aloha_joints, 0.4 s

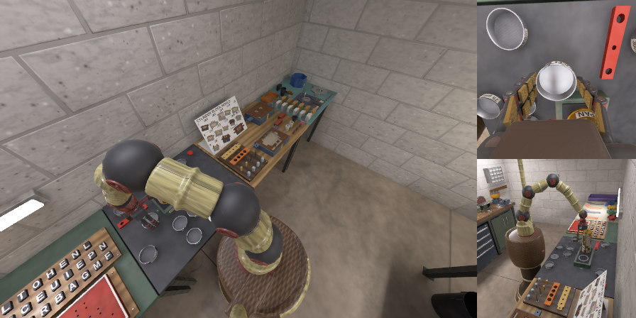R joints -24 23 36 87 0 34 -67, 558 233 95, 1 0 -100, 100 0 1, 79. Torso joints 276. Base. Camera 27 138 960, 40 -48 -79, -77 -64 1
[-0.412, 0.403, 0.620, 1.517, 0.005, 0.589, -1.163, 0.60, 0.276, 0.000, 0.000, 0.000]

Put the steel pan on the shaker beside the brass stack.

[-0.302, 0.230, 0.668, 1.702, 0.003, 0.539, -1.271, 0.52, 0.276, 0.000, 0.000, 0.000]
